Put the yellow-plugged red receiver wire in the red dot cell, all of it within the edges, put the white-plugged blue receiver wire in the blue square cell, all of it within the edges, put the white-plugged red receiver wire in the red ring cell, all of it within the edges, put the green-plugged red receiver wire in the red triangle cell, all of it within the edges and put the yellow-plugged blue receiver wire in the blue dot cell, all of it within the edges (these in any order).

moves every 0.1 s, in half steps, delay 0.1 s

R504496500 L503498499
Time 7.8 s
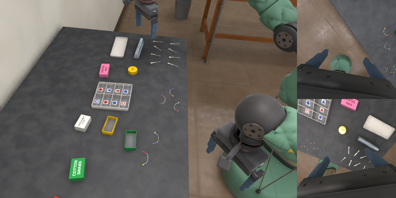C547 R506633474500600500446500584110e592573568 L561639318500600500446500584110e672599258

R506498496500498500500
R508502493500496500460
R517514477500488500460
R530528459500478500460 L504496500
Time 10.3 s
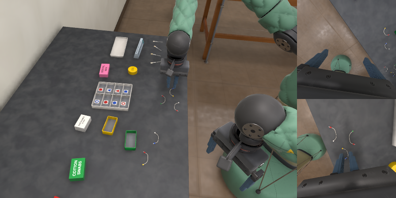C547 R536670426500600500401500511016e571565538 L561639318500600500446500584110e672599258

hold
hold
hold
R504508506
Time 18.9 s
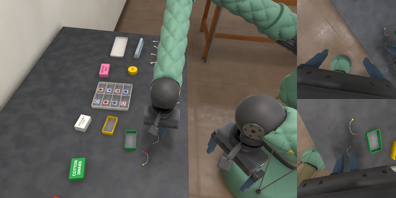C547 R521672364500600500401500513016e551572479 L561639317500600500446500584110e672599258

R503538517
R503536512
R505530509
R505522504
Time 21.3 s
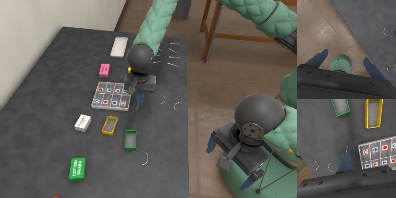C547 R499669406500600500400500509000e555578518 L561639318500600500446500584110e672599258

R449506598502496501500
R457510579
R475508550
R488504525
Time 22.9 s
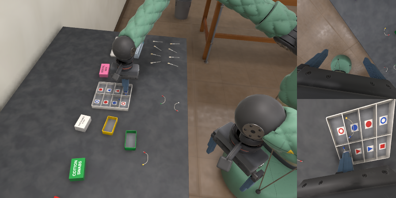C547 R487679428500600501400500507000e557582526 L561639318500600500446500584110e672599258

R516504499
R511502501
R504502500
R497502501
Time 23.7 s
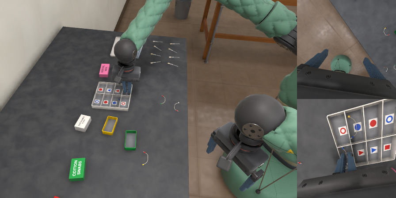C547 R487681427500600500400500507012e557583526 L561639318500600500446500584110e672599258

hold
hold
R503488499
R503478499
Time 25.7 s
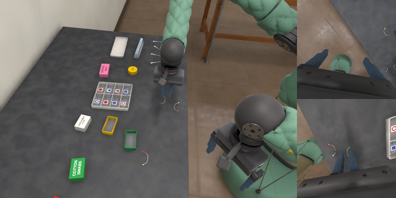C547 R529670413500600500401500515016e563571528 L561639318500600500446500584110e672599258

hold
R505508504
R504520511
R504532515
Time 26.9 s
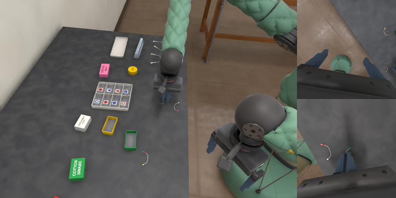C547 R530683416500600500401500514000e561575528 L561639318500600500446500584110e672599258

hold
hold
R502490501
R502478501
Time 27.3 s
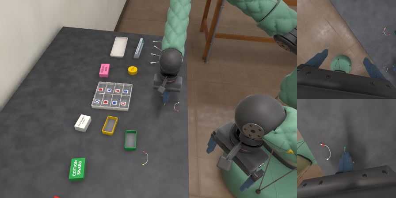C547 R530683417500600500401500514000e561575529 L561639318500600500446500584110e672599258

R503460499
R500446500
R482442505e502496501
R460450510500498500500
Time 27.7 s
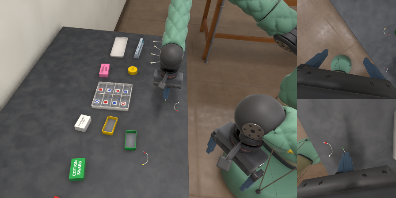C547 R529674417500600500401500514000e563573531 L561639318500600500446500584110e672599258

R429468516500496500500
R408486519500496500500
R395494523502496501500
R393496524502496501500
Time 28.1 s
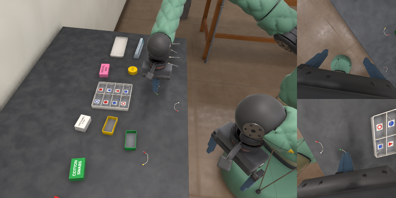C547 R512669421500600500401500511000e562575530 L561639318500600500446500584110e672599258

R390498525500496500500
R392500525499496502500
R401506523499496502500
R419510518501496503500
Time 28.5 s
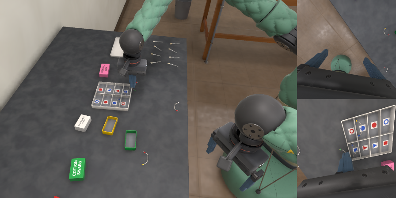C547 R489670426501600500400501508000e558578525 L561639318500600500446500584110e672599258

R449508512
R473502505
hold
R500498500
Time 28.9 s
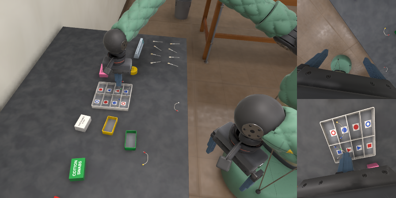C547 R478672428500600500400500507000e557580523 L561639318500600500446500584110e672599258

hold
hold
R503496499
hold
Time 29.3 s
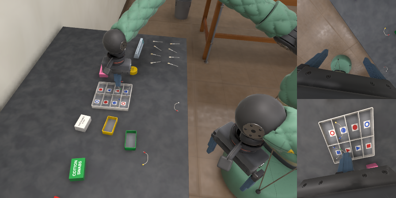C547 R478672428500600500400500507000e556580522 L561639318500600500446500584110e672599258

R503504499
R503516497
R503524497
R503524499
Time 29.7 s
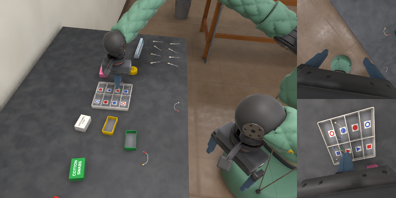C547 R478675428500600500400500507000e556581522 L561639318500600500446500584110e672599258

R500518500
R498510499
R497504501
R497502501
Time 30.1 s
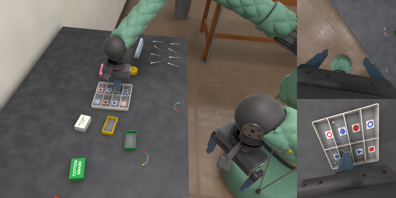C547 R477679428500600500400500507000e555582521 L561639318500600500446500584110e672599258

R500502500
R503502499
R506502501
R509500500500498500512
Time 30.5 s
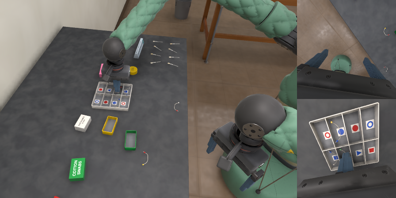C547 R477681428500600500400500507000e555583521 L561639318500600500446500584110e672599258

R509498500
R507496499
hold
hold
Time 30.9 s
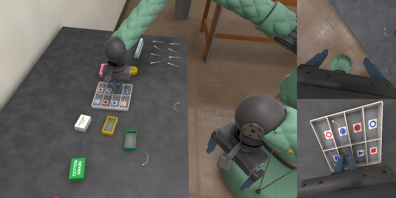C547 R478681428500600500400500506012e555583521 L561639318500600500446500584110e672599258

hold
hold
R502488501
R504478500
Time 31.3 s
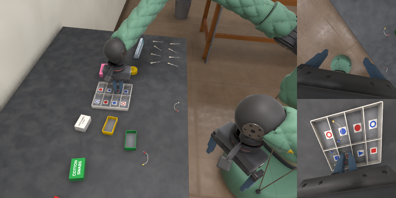C547 R478681428500600500400500506012e555583521 L561639318500600500446500584110e672599258

R507462499e497502492
R512452497500502500504
R531452490
R555456481500502500500
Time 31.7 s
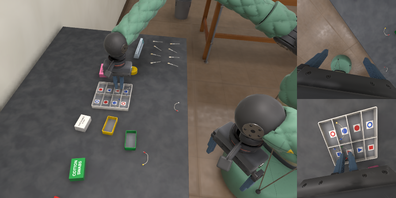C547 R481673427500600500400500507016e557580523 L561639318500600500446500584110e672599258

R579470470500504500500
R595486464500506500500
R603496461
R604496460500504500500
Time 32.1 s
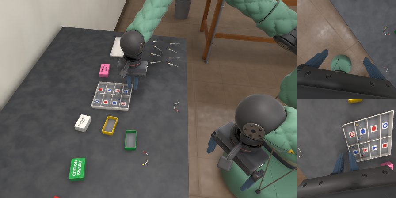C547 R500669420499600500401499510016e560575526 L561639318500600500446500584110e672599258

R604496460500506500500
R609496459
R608498461501504498500e495488473
R603498461501506498500
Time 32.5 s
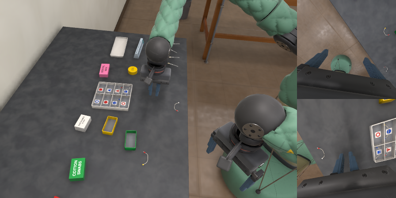C547 R522669411499600500401499514016e562570524 L561639318500600500446500584110e672599258

R595500464
R579502470498504499500
R553502480
R529500489
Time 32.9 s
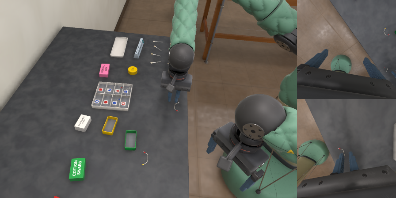C547 R538670405499600500401499517016e562566520 L561639318500600500446500584110e672599258

hold
hold
hold
hold
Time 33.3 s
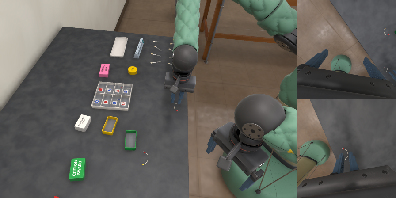C547 R539670404500600500401500517016e562566520 L561639318500600500446500584110e672599258

R505506504
R506520511
R504532515
R504538515
R506538511
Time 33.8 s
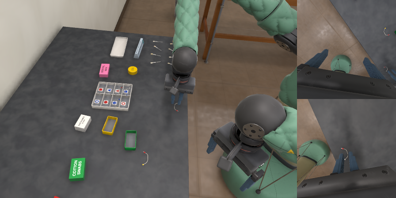C547 R539676407500600500401500517016e561569521 L561639318500600500446500584110e672599258

R505530509
R503520503
R502512501500500500484
R503504499
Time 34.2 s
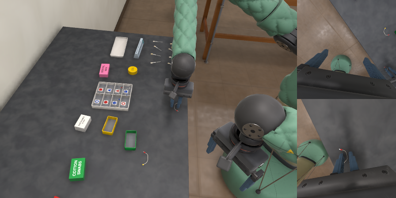C547 R540682408500600500401500517016e560571520 L561639318500600500446500584110e672599258

hold
hold
hold
R502498501
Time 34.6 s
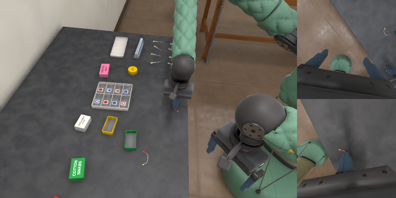C547 R540683408500600500401500517000e560571520 L561639318500600500446500584110e672599258

hold
hold
R502490501
R502478501
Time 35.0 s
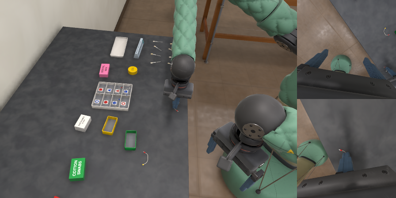C547 R540683408500600500401500517000e560571521 L561639318500600500446500584110e672599258

R503460499e501498498
R498446499e503494499
R480442500e503494499
R458450501500498500500
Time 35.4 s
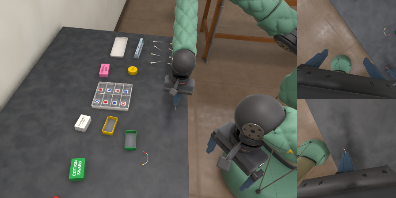C547 R539674408500600500401500517000e562569523 L561639318500600500446500584110e672599258

R429470501500496500500
R403484500500494500500
R392496501502494501500
R387498501502494501500
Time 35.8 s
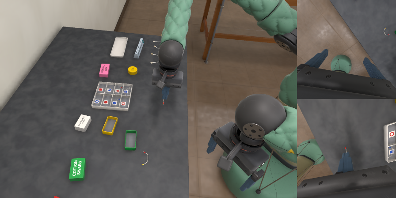C547 R522669409500600500401500513000e560570521 L561639318500600500446500584110e672599258

R387498501499494502500
R389500502499494502500
R403506502501494503500
R419510500501494503500
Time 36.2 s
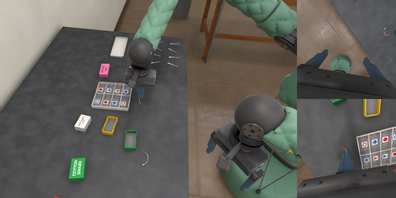C547 R497670409501600500400501509000e556574514 L561639318500600500446500584110e672599258

R443508500
R473504501
R493498501499500502500
hold
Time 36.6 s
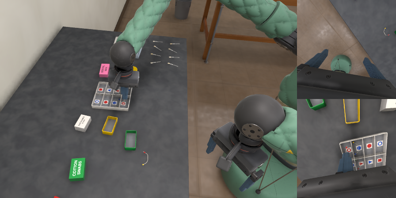C547 R486672409500600500400500507000e554576511 L561639318500600500446500584110e672599258

R503496499
hold
R503498499
hold
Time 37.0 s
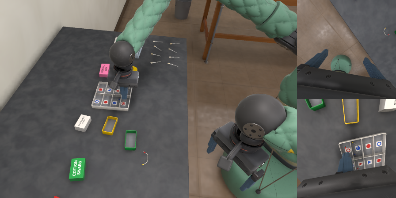C547 R486672409500600500400500507000e554576510 L561639318500600500446500584110e672599258

hold
R509510500
R512524497
R510528498
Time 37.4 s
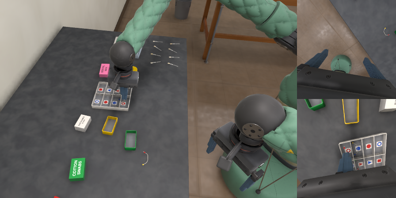C547 R487674409500600500400500507000e553577510 L561639318500600500446500584110e672599258

R505522498
R498512499
R493506501
R491502500
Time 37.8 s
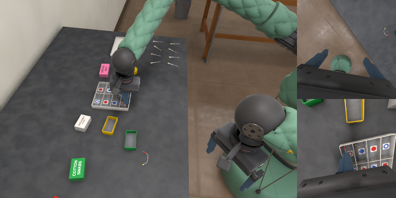C547 R487679409500600500400500507000e552579509 L561639318500600500446500584110e672599258

R491504500
R496504500
R502504501
R509500500
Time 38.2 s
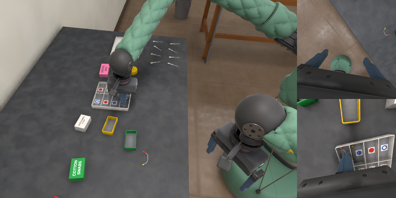C547 R485681409500600500400500507000e552580509 L561639318500600500446500584110e672599258

R512498499500500500512
R509496500
hold
hold
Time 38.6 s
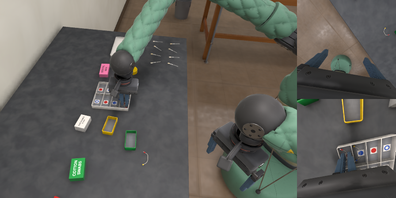C547 R486681409500600500400500507012e552580509 L561639318500600500446500584110e672599258

hold
hold
R503488499e491514487
R503478499
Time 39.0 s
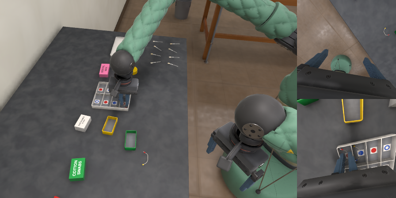C547 R486681409500600500400500507012e552580509 L561639318500600500446500584110e672599258

R505464498
R507454490500500500504
R515450467
R524458443
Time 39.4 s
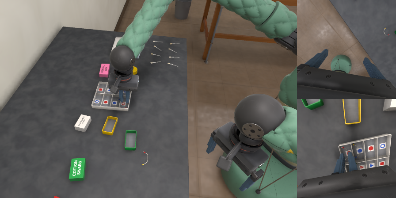C547 R487674407500600500400500507012e553577508 L561639318500600500446500584110e672599258

R534472416502498501500
R541486396
R545494386500498500500
R544496388
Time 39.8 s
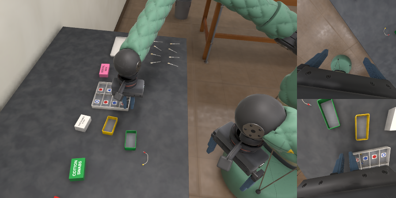C547 R494669388500600501400500506016e551573493 L561639317500600500446500584110e672599258

R546496385
R545496386499498502500e477542406
R546498389e462592430
R530500430498498499500e465590456
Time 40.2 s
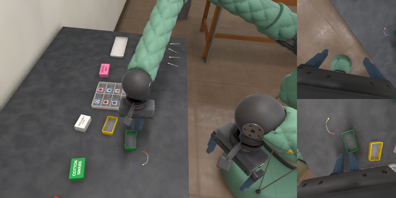C547 R503669364499600501400499504016e548579476 L561639317500600500446500584110e672599258

R512500473e483550475
Re493522486
hold
R504494502 L504496502
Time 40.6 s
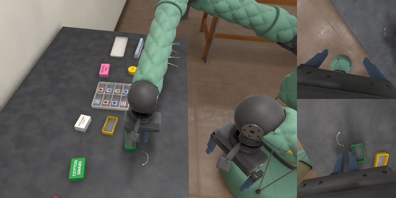C547 R505669357500600500400500504016e546584475 L561639318500600500446500584110e672599258

hold
R505498494493500501500
R509498484487500500500 L503498499
R514498474479500502500e495516498
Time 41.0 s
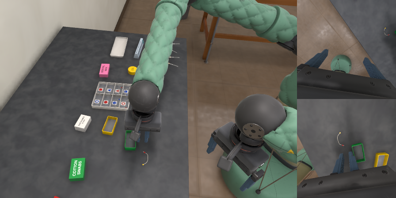C547 R506669356500600496400500504016e546584477 L561639318500600500446500584110e672599258

R519498463473500501500e496512498
R522496457471500500500e495516498
R521498459475500502500e494516493
R517498468479500502500e495514491
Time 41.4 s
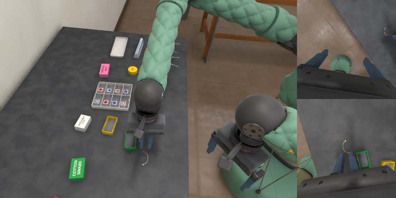C547 R510669349499598479400500504016e546585479 L561639318500600500446500584110e672599258

R512498479487500500500e495514487
R507496490
L502496501
hold
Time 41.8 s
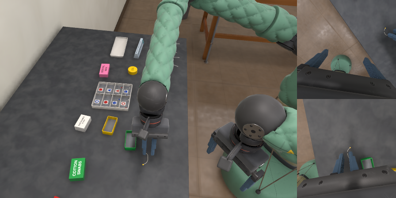C547 R511670345499596471400500504016e546585480 L561639318500600500446500584110e672599258

hold
R503508503
R502520505500498500500e495514482
R502532505e495514478
R503536503e496512476
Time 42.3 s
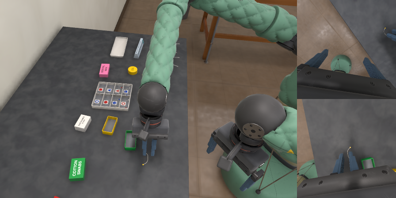C547 R511673345499596471400500503016e546585479 L561639318500600500446500584110e672599258

R503538503e495514473
R502528501e496512474
R504520502e496514476
R504510502500500500484e495514478
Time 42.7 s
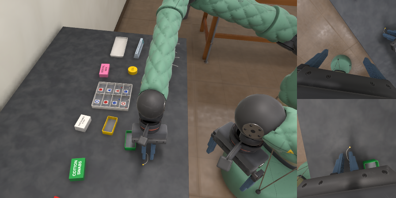C547 R511681346499596471400500503016e546585477 L561639318500600500446500584110e672599258

R502504501
hold
hold
hold
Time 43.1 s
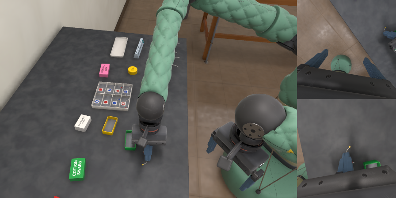C547 R511682346499596471400500503000e546584477 L561639318500600500446500584110e672599258

hold
R506498507
R507498519
R509498537
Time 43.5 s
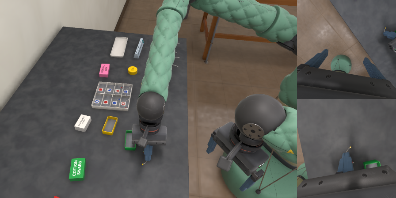C547 R511682347499596471400500503000e546584479 L561639317500600500446500584110e672599258

R511498553
R511498562
R512498560
R510498546
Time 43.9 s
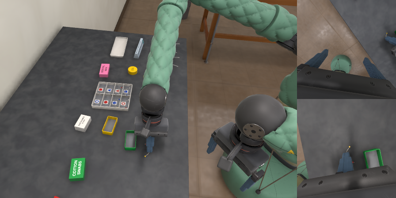C547 R513682358499596471400500503000e547583490 L561639318500600500446500584110e672599258

R506498529502500501516
R505496513508500501500
R503496503515500500500 L503498497
R503496499527500499500
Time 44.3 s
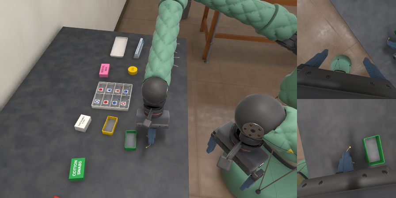C547 R514682363499596474400500503012e548581491 L561639318500600500446500584110e672599258

R503494497536500499500
R505494498533498500500
R504496500526500501500e492514439
R501496503515500500500
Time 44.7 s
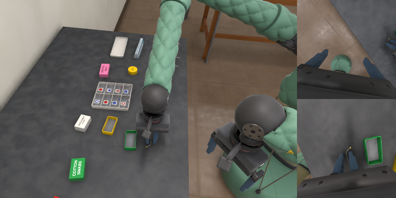C547 R514682363500600496400500502016e548578478 L561639317500600500446500584110e672599258

L501496503
hold
hold
R503502499500504500500
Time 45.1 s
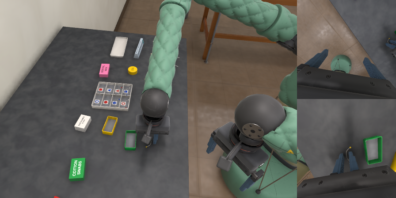C547 R514682363500600500400500502016e548578477 L561639318500600500446500584110e672599258

R502506501500506500484
hold
hold
hold
